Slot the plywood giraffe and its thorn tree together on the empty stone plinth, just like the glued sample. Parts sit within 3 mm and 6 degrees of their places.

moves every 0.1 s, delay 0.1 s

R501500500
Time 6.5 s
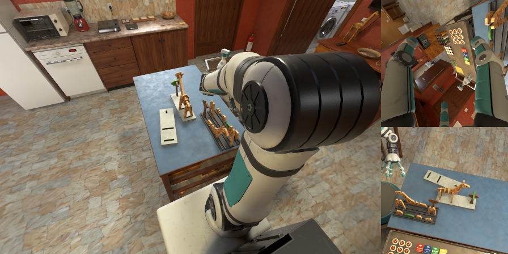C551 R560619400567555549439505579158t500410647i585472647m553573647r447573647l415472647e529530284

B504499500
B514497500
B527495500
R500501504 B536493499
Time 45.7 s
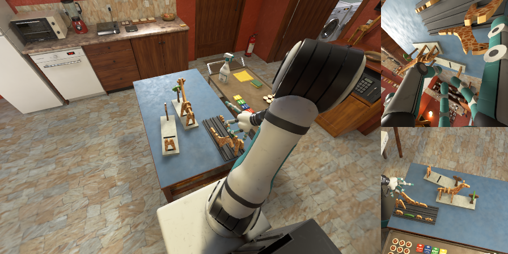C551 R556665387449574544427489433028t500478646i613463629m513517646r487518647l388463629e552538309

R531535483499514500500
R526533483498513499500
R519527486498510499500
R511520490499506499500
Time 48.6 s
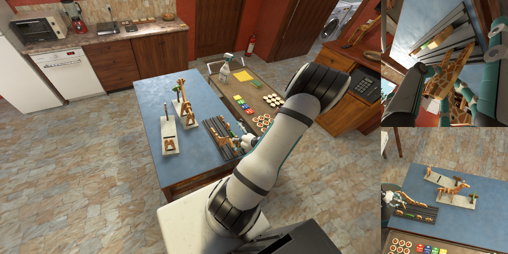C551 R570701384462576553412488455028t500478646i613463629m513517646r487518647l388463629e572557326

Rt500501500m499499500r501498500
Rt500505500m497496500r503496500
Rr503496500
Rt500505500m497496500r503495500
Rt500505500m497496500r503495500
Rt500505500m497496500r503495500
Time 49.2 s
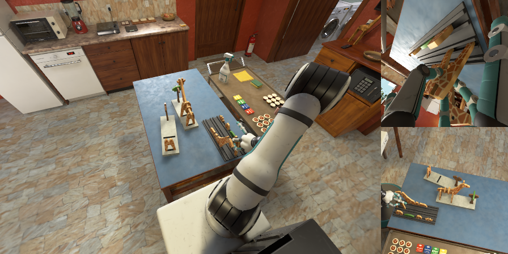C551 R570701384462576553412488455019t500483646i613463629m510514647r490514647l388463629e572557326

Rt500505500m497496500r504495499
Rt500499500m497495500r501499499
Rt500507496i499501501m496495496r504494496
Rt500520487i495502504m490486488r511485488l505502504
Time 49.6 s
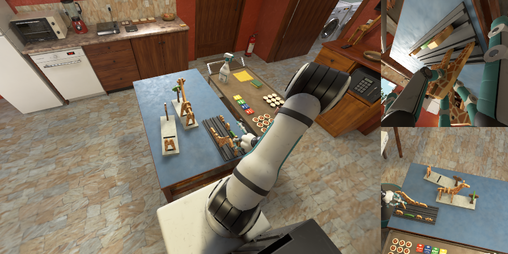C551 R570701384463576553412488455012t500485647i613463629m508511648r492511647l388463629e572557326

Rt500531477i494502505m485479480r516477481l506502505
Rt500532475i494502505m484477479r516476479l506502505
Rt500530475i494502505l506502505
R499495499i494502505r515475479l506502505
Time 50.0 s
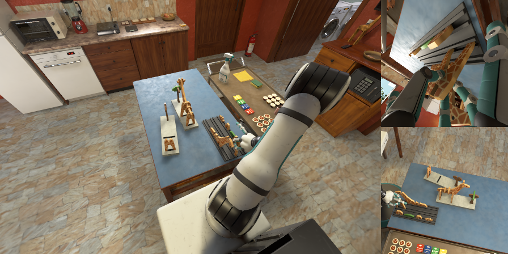C551 R570701384463576553412488455007t500488646i607465634m506510646r494510646l393465633e572557326

R499490499t500529476i494502504l506502504
R499487499i494502504m485476479l506502504
R499487499i494502504r514475479l506502504
R500490499i493502504l507502504
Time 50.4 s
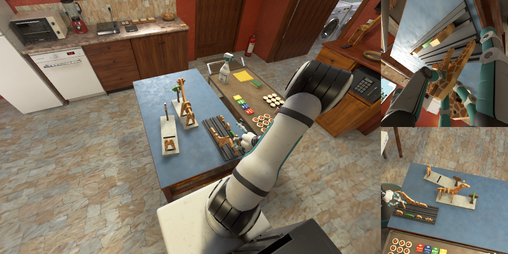C551 R570697384463576553411488455007t500488645i599468639m506510646r494510646l400467639e570554324

R500493499i493502504l507502504
Ri494502503l507502504
Ri495502503l505502503
hold
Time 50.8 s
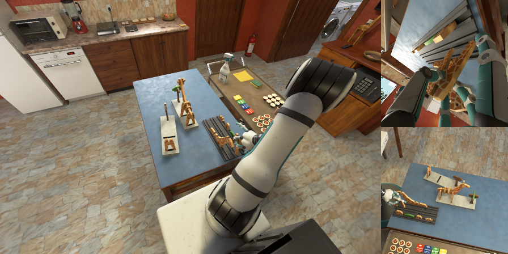C551 R570695384463576553412488455007t500488645i592470644m506510646r494510646l408470644e569553323

hold
hold
R500495499
R502489499500501499500t500529477m486476479r513474479l501500500
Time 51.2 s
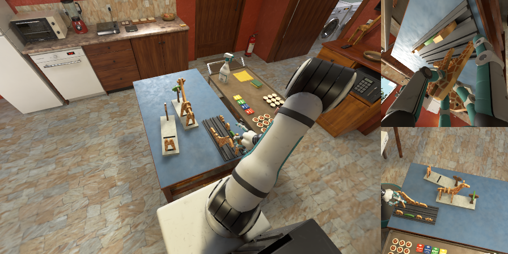C551 R570695384462576553412488455007t500488645i589471645m506510646r494510646l410471645e569552323

R505478497499504497500
R507469496499506496500
R509463498499509494500
R509463503498512492500
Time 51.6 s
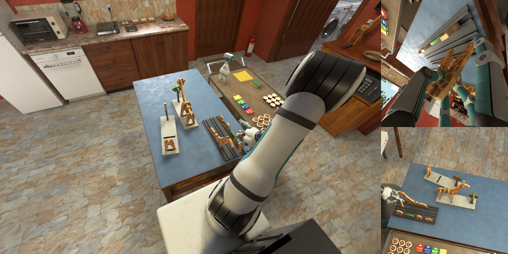C551 R574683384472578555407493463007t500488645i589471645m506510646r494510646l411471645e561543314

R505470515497514492500
R500480529497516494500
R493490541498517495500
R485495546498518496500
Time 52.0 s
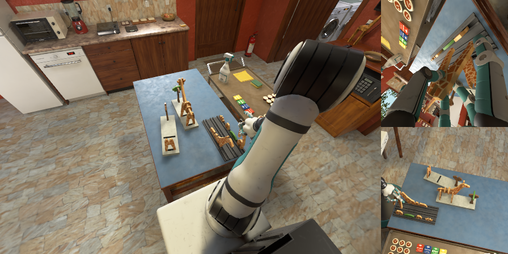C551 R575674395493582556401501485007t500488645i589471645m506510646r494510646l411471645e550538311

R478497545498518497500m487475479r512474479
R472495543499518497500
R466493538499519498500
R461492532500519499500
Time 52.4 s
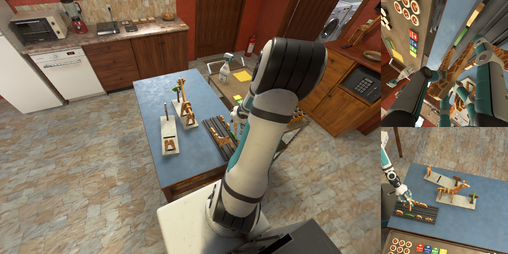C551 R564673413511584553401505513007t500488645i589471645m506510646r494510646l411471645e541540319

R456492527501519499500
R453492522501518500500
R449492515501517500500
R447493508501517501500
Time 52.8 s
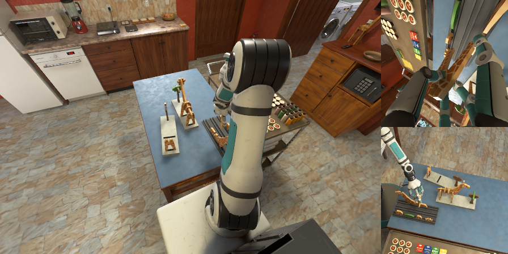C551 R548670422524583550407505536007t500488645i589471645m506510645r494510646l411471645e533542323

R446494502501516501500
R446494497501515501500m488475479r511473479
R446495493500515501500
R447497490500514501500
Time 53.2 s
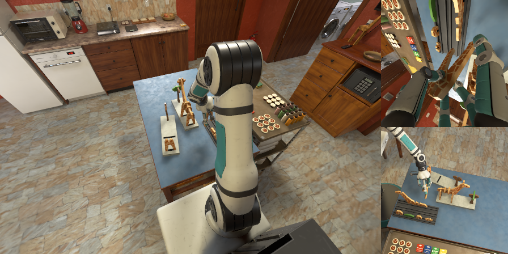C551 R522668422536583542420504560007t500488645i589471645m506509645r494509646l411471645e518544325

R449501492501514500500
R450507495501515500500
R451514500502517501500
R452520502504517501500
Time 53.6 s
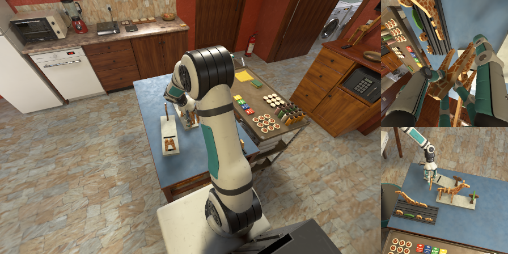C551 R500671420544583535436502576007t500488645i589471645m506509645r494509646l411471645e506551330

R453523500505517500500
R453525497505516499500
R453525493505516499500
R455526489505515499500
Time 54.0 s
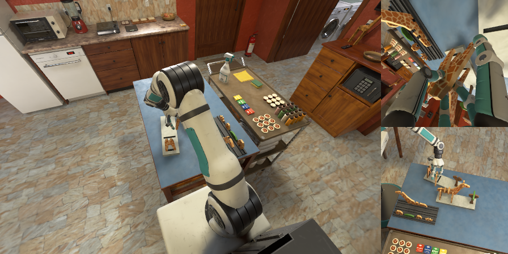C551 R480681419554580528457497590007t500488645i589471645m506509645r494509646l411471645e491565337

R459526485506514499500t500530476m489475480r510474480
R464525484505512499500
R473521486504509499500
R483517490503506499500
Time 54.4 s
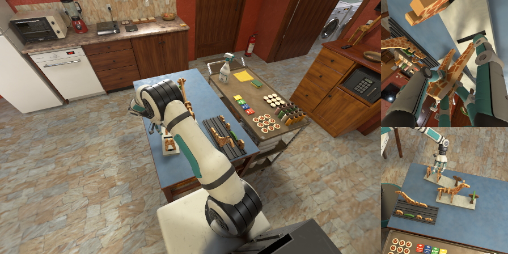C551 R464692413560576524473491596007t500488645i589471645m506509645r493509646l411471645e479579338

R492512495502503500500
R498506498
R501501499500500501500
hold
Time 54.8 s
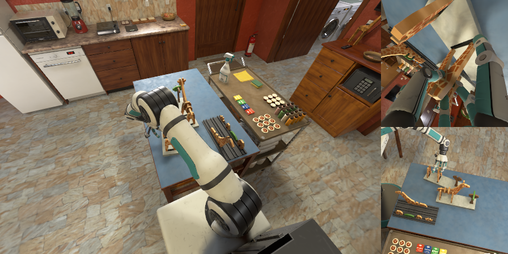C551 R462696411561576523476490597007t500488645i589471645m506509645r493509646l411471645e477583338

hold
hold
Rm490475481
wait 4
R503499500r509474481
hold
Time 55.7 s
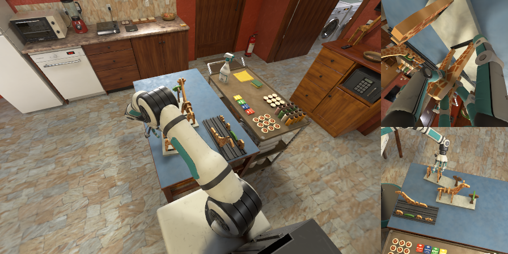C551 R462696411561576523476490597007t500488645i589471645m506509645r494509646l411471645e477582338

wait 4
R502499499t500530475m491475481
hold
hold
hold
R501499500498501499500
R501499500497501499500
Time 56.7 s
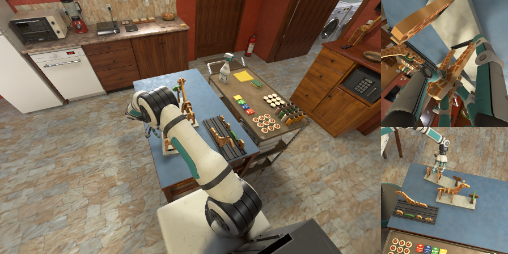C551 R462696411561576523476490597007t500488645i589471645m506509645r494509646l411471645e477582338

R501500500497501499500
R502500499497501499500m492475481r508474481
hold
hold
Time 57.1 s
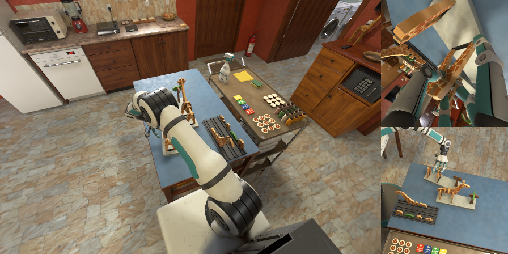C551 R462696411563576519478495597007t500488645i589471645m506509645r493509646l411471645e477585340

R501499500
hold
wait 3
R501498500
R500500500501500500500t500531475m492475482r507474482
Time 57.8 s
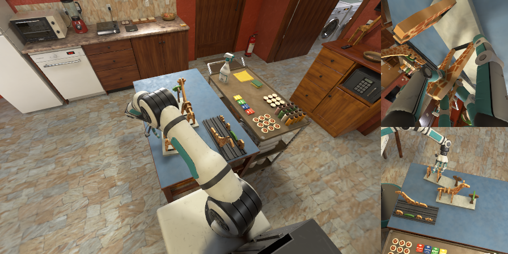C551 R462696411563576518478495597007t500488646i589471645m506509645r493509646l411471645e477585340

R501502500
R501504499
R501505499
R501505499
